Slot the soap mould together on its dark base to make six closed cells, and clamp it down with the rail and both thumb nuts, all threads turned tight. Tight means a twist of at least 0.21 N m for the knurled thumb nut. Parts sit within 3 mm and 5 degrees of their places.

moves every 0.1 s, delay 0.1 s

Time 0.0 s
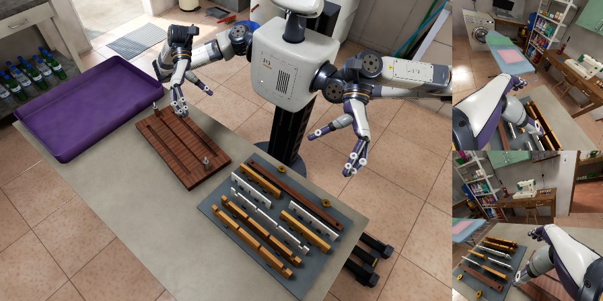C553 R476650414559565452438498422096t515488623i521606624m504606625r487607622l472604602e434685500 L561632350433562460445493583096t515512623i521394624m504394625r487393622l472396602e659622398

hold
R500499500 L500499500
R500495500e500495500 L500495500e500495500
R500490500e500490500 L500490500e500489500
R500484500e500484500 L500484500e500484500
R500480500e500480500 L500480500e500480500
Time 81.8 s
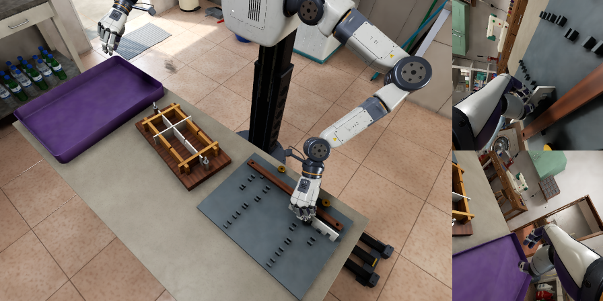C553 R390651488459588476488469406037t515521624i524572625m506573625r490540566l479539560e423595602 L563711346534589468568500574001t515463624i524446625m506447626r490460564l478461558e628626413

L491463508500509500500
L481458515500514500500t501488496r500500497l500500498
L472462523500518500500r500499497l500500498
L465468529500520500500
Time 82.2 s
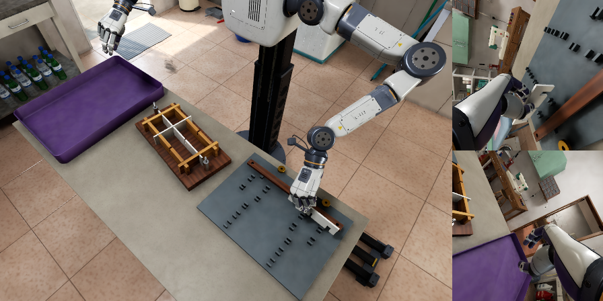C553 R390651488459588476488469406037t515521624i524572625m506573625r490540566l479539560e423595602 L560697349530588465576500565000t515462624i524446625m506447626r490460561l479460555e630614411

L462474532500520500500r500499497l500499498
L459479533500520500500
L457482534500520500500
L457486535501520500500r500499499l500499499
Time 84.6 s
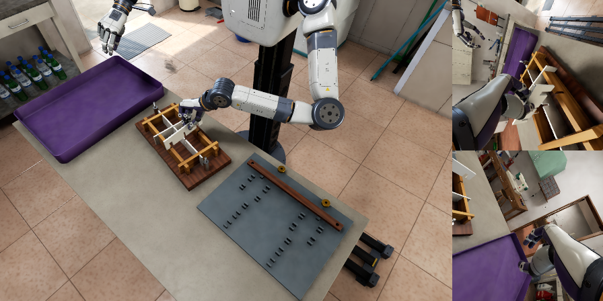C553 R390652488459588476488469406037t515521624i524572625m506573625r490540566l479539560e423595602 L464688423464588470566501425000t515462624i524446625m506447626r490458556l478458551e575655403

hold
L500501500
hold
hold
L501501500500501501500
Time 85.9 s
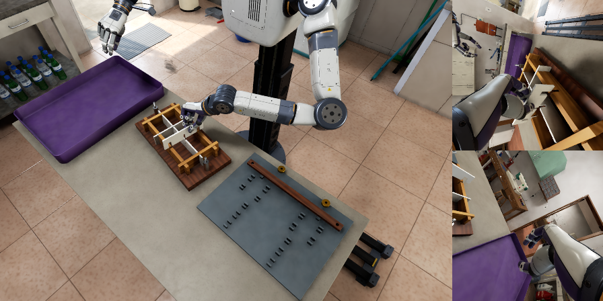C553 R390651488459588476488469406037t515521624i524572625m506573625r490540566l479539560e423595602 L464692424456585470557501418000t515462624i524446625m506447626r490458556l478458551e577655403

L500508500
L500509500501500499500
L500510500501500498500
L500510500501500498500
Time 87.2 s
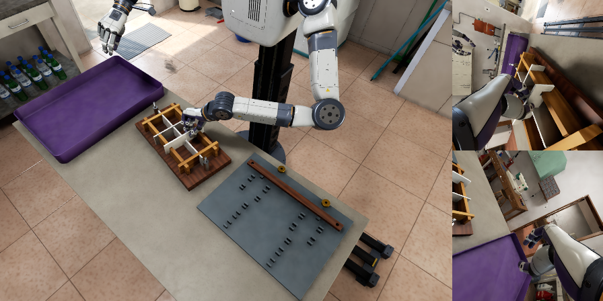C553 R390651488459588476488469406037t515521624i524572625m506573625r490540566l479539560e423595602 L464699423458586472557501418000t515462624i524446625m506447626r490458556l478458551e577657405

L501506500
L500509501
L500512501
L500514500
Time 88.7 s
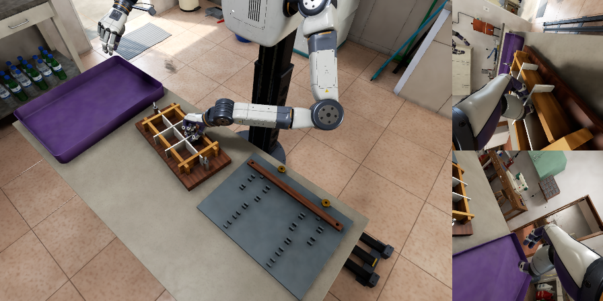C553 R390651488459588476488469406037t515521624i524572625m506573625r490540566l479539560e423595602 L465706424458586472557501418004t515464624i524445626m506446626r490458556l478458551e577659406

L500486499i500492500m500490499r500501504l500500503
L501479499502498500500t500503500m500494500l500501503
L504475498504495499500m500499500r500501506l501502506
L510478494506491499500m500501500r500501505
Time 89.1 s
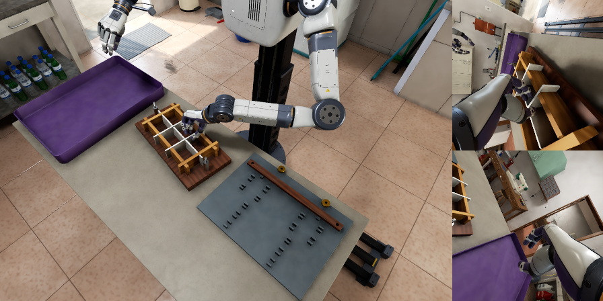C553 R390651488459588476488469406037t515521624i524572625m506573625r490540566l479539560e423595602 L465701423458586472558502418020t515471624i524437625m506436625r490459560l478459554e577657405

L516483490508487499500t500505500i500494500m500495500r500501505l500500503
L523490485510485499500t500507500i500493500m500493500r500500502l500500502
L528495483511484499500r500500501
L531498481511483499500
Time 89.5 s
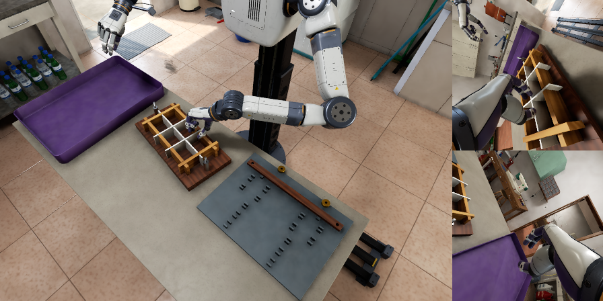C553 R390651488459588476488469406037t515521624i524572625m506573625r490540566l479539560e423595602 L472694419464590476572510431029t515475624i524431625m506431626r490460566l478461559e584655404

L533500479511483499500
L534500478511483500500
L535500478511484500500
L536500478511484499500
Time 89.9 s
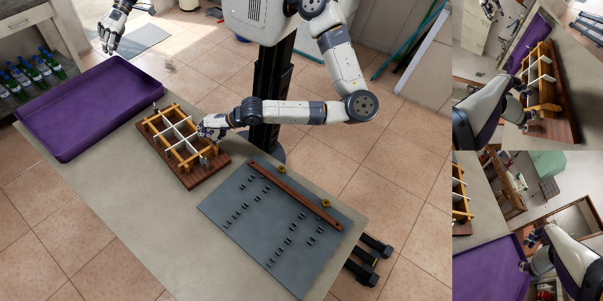C553 R390651488459588476488469406037t515521624i524572625m506573625r490540566l479539560e423595602 L484694412469593482584518449033t515477624i524430625m506429626r490460566l478461559e599650406

L537500476511483499500
L537500477511483499500
L537500477511483499500
L537500477511484499500
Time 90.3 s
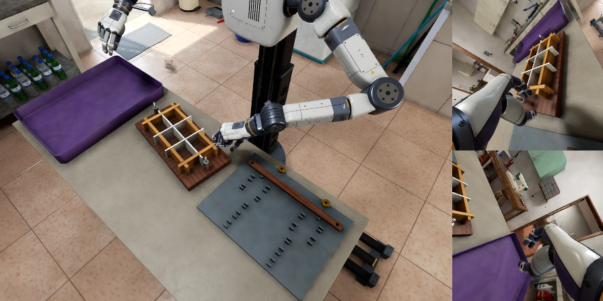C553 R390651488459588476488469406037t515521624i524572625m506573625r490540566l479539560e423595602 L500694402474596491594523476033t515477624i524429625m506429626r490460566l478461559e614641408

L538500476511484499500
L538501476511484499500
L538502476511483499500
L538503476511483498500
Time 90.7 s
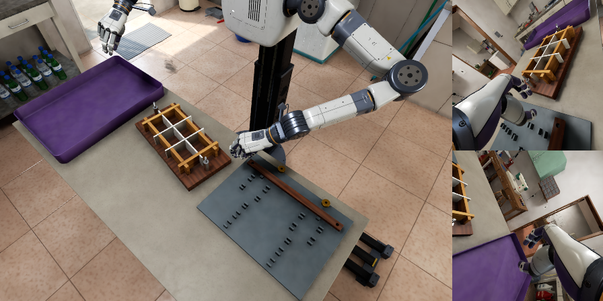C553 R390651488459588476488469406037t515521624i524572625m506573625r490540566l479539560e423595602 L515694393476597500597524502033t515477624i524429625m506429626r490460566l478461559e624628409

L538503476511483498500
L538504476510483499500
L538505477510483499500
L537507477511483499500
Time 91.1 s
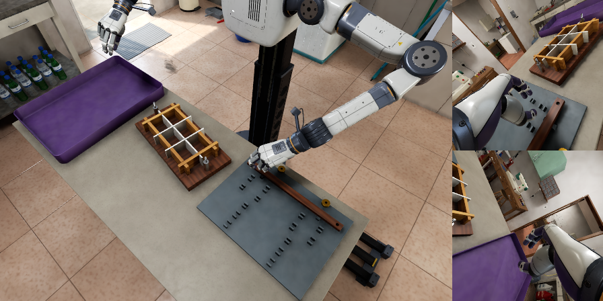C553 R390651488459588476488469406037t515521624i524572625m506573625r490540566l479539560e423595602 L530695384477597509594520528033t515477624i524429625m506429626r490460566l478461559e630614411

L536508478512483499500
L535509478511483499500
L534510479511484499500
L532512481511484499500
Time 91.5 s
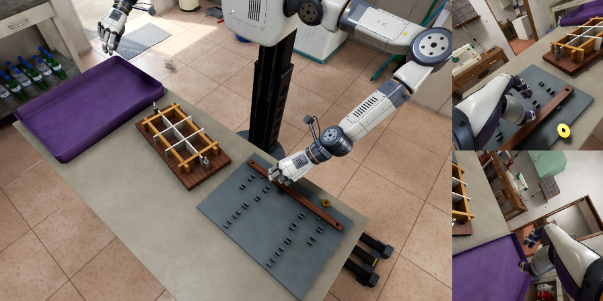C553 R390651488459588476488469406037t515521624i524572625m506573625r490540566l479539560e423595602 L543698377475595517587514548033t515477624i524429625m506429626r490460566l478461559e631605411

L529514483511484499500
L523516486510485499500
L517517490508487500500
L509514495506491500500
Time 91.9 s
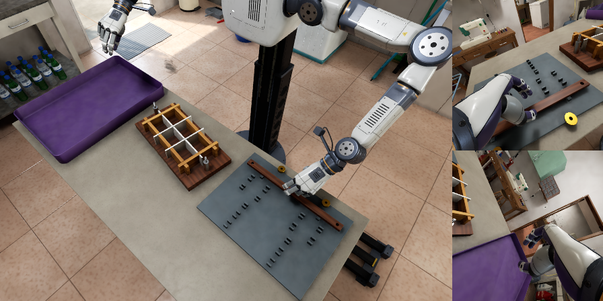C553 R390651488459588476488469406037t515521624i524572625m506573625r490540566l479539560e423595602 L555704369471592526573503569033t515477624i524429625m506429626r490460566l478461559e631604411

L503511498503495500500
L500506500501498499500
hold
hold
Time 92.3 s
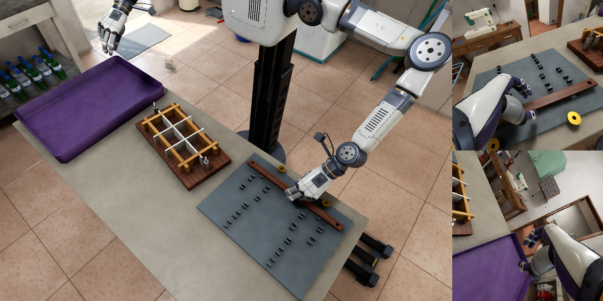C553 R390651488459588476488469406037t515521624i524572625m506573625r490540566l479539560e423595602 L556708369470591528568500573033t515477624i524429625m506429626r490460566l478461559e631608411

L500500500500500500500
hold
L500502500
L500504500
L500509500
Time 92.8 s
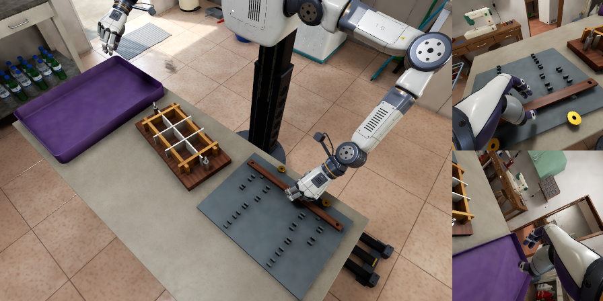C553 R390651488459588476488469406037t515521624i524572625m506573625r490540566l479539560e423595602 L556708369470591528568500573033t515477624i524429625m506429626r490460566l478461559e631608411

L500515500
L500516500
Le502515505
hold
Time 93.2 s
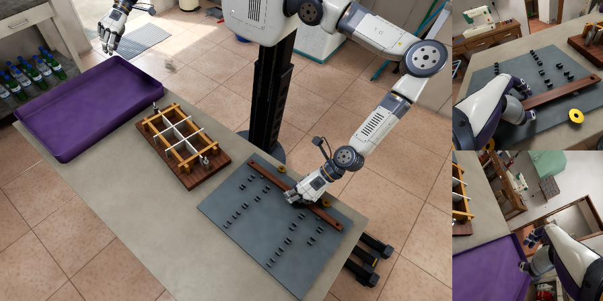C553 R390651488459588476488469406037t515521624i524572625m506573625r490540566l479539560e423595602 L556713369470591528568500573033t515477624i524429625m506429626r490460566l478461559e631613412

Le505510508
hold
Le505512509
Le505513510
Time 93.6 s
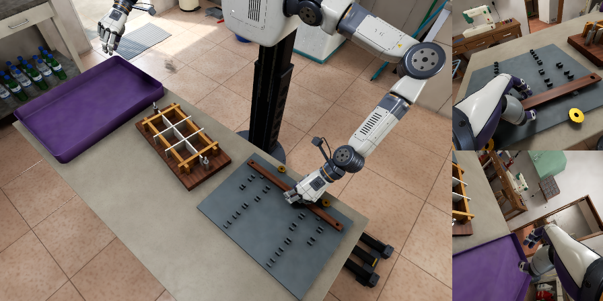C553 R390651488459588476488469406037t515521624i524572625m506573625r490540566l479539560e423595602 L556713369470591528568500573033t515477624i524429625m506429626r490460566l478461559e633617415

Le506516513
Le505517513
Le505520515
Le504522516
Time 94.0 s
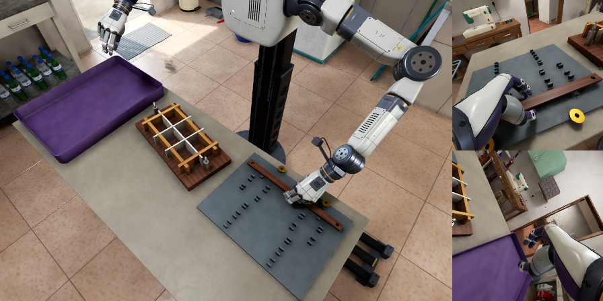C553 R390651488459588476488469406037t515521624i524572625m506573625r490540566l479539560e423594602 L556713369470591528568500573033t515477624i524429625m506429626r490460566l478461559e635623419

Le503525518
Le501528520
Le499531521
L500501499t500492500i500507500m500508500e496532521
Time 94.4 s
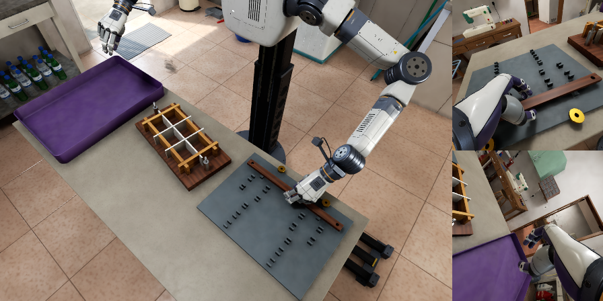C553 R390651488459588476488469406037t515521624i524572625m506573625r490540566l479539560e423594602 L556713369470591528568500573033t515477624i524429625m506429626r490460566l478461559e636632426

L500503500t500497500i500501500m500502500e495526516
L500505500t501493499i500503500m500503499r500500499l501500499e495518510
Lt500496500i500505500m500506500r500500501l501500500
Li500505500m500505500
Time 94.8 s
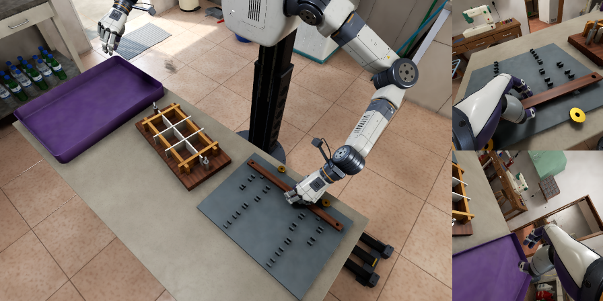C553 R390651488459588476488469406037t515521624i524572625m506573625r490540566l479539560e423594602 L556714369470591528568500573025t515472624i524432625m506433625r490460566l479461559e635643433

Lt500501500i500501500m500501500r500500501l500500501
Lt500496498i500501499m500501498r500500499
Lt501491497i499503498m500503498r500500497l500500498
Lt501488497i499505498m500505498
Lt501490498r500500497l501500497
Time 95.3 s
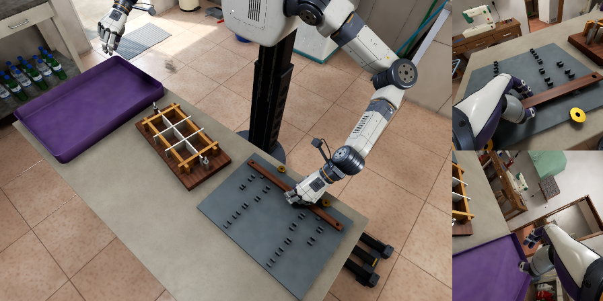C553 R390651488459588476488469406037t515521624i524572625m506573625r490540566l479539560e423595602 L556715369470591528568500573021t515471624i524435625m507435625r490460565l479461559e634643433

L500498500r500500497l501499497
L500493500r500500497
L499484500r500500497l500500498
L493471503r500500497l500500498
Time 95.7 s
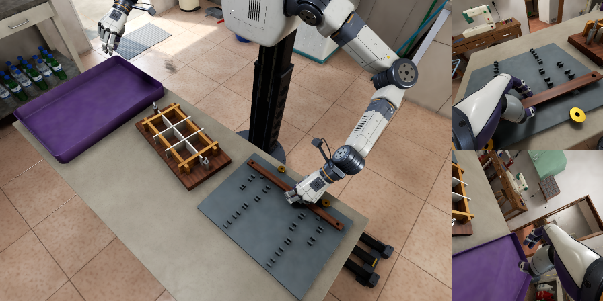C553 R390651488459588476488469406037t515521624i524572625m506573625r490540566l479539560e423595602 L556714369470591528568500573020t515470624i523435625m507435625r490460562l479460556e635643433

L486461508500501500500
L473460515500502500500r500499498l500499498
L462465521500502500500
L454472525500502501500
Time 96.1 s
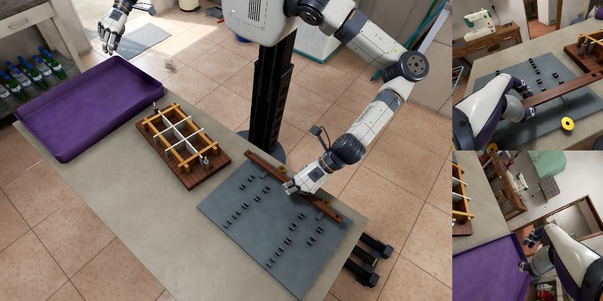C553 R390651488459588476488469406037t515521624i524572625m506573625r490540566l479539560e423595601 L551701371470591528569500573020t515470624i523435625m507435625r491460559l479460553e638634431

L451477528500502501500m499505498r499499498l500499499
L449482528500502500500
L448486529501502500500
L449490528r500498499l500500499
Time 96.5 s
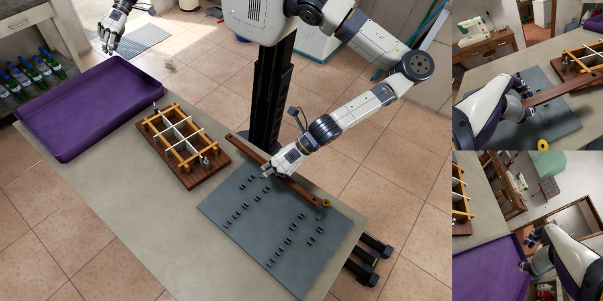C553 R390651488459588476488469406037t515521624i524572625m506573625r490540566l479539560e423595602 L532691382471591528571500571020t515470624i523435625m506435625r490459557l478459552e635631423

L448492530501502501500
L447494530500502501500
L447496530
L446498530500502500500
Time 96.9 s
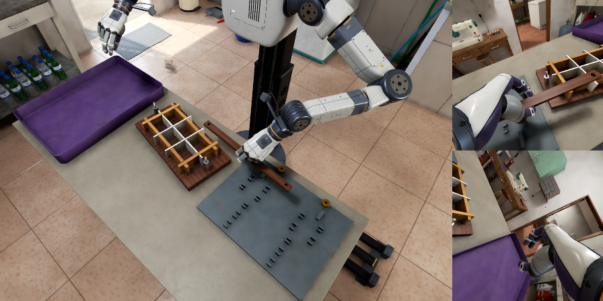C553 R390651488459588476488469406037t515521624i524572625m506573625r490540566l479539560e423595601 L512688394472591530572500569020t515470624i523435625m506435625r490457556l478459551e623646420

L446499529
L447499529500502500500
L447500530500502501500
L448500530499502501500
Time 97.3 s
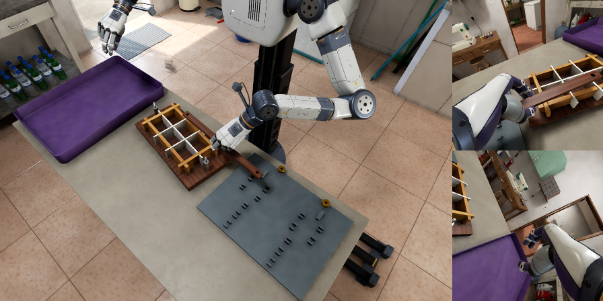C553 R390651488459588476488469406037t515521624i524572625m506573625r490540566l479539560e423595601 L491688405472591531574500567020t515470624i523435625m506435625r490457556l478459551e603662420

L447501530500502500500
L448501530500502500500
L449501529500502500500
L454502526
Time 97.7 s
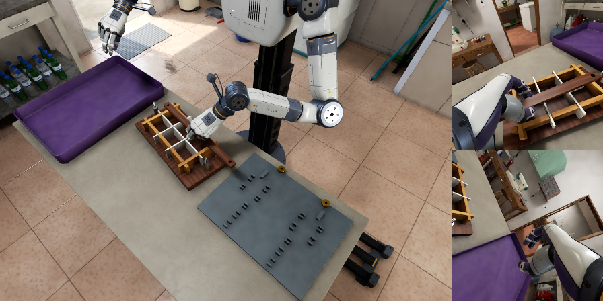C553 R390651488459588476488469406037t515521624i524572625m506573625r490540566l479539560e423595601 L470688417473591531576500565020t515470624i523435625m506435625r490457556l478459551e580672422

L461502522500502501500
L475505514
L487505508
L496504503
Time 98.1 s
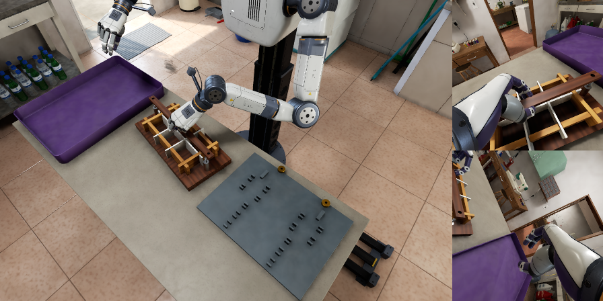C553 R390652488459588476488469406037t515521624i524572625m506573625r490540566l479539560e423595602 L454689426473591532578501563020t515470624i523435625m506435625r490457556l478459551e564675426

L499501501500500500500
L500500500
hold
hold
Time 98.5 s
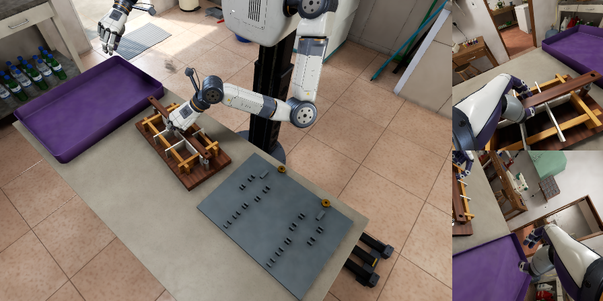C553 R390651488459588476488469406037t515521624i524572625m506573625r490540566l479539560e423595601 L453690427473591532578501563020t515470624i523435625m506435625r490457556l478459551e563675427

L500501500499501500500t500490497i500504499
L500504501499502499500
L500506501499502499500
L500506501
L500506500500501500500
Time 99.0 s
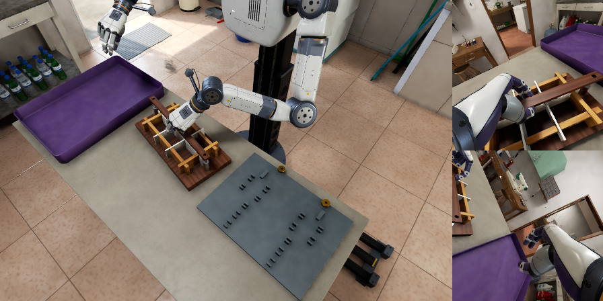C553 R390651488459588476488469406037t515521624i524572625m506573625r490540566l479539560e423595602 L453691427475592531579500562020t515470624i524435625m506435625r490457556l478459551e563675426

L500506500
L500505500
hold
hold
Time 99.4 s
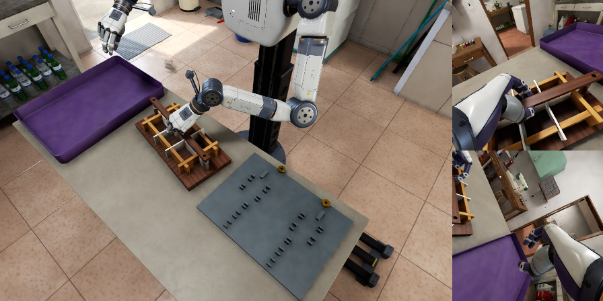C553 R390651488459588476488469406037t515521624i524572625m506573625r490540566l479539560e423594602 L453693427475591532579501561020t515470624i524435625m506435625r490457556l478459551e564675427

hold
L500501500
L500498500
L500496500500499499500
L500496500500498500500
